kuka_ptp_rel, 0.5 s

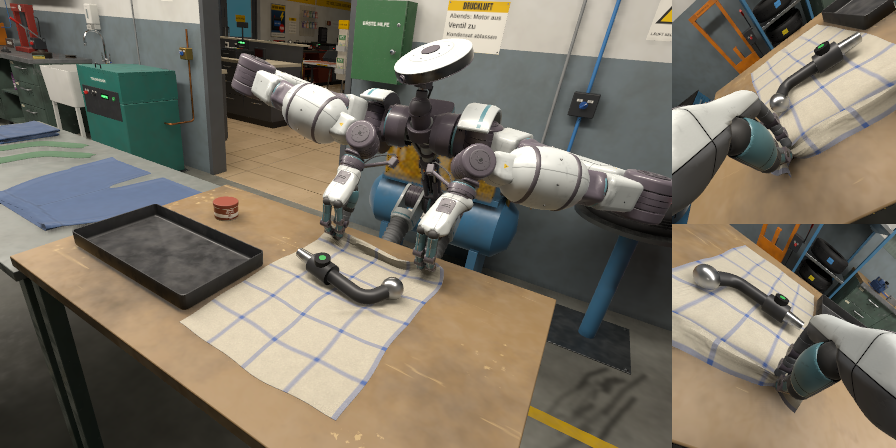R joints 149 32 -108 125 64 -79 101, 660 1 41, 0 -1 -100, 100 -6 0, 0, tips 20 45 154, 29 62 155, 6 61 154. L joints 120 69 -77 130 62 -77 60, 661 250 41, 0 -1 -100, -100 6 0, 0, tips 23 -53 152, 30 -73 154, 6 -60 154. Torso joints 267. Base. Camera 1481 464 515, -78 -45 -43, -53 85 7

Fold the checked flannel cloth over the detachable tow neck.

R: PTP_REL {A1 1.67, A2 -0.10, A3 1.59, A4 -3.33, A5 3.36, A6 0.01, A7 -4.09}
L: PTP_REL {A1 2.01, A2 -2.39, A3 1.88, A4 -3.20, A5 2.85, A6 -2.23, A7 -1.94}
SET_torso({t1 0.8})
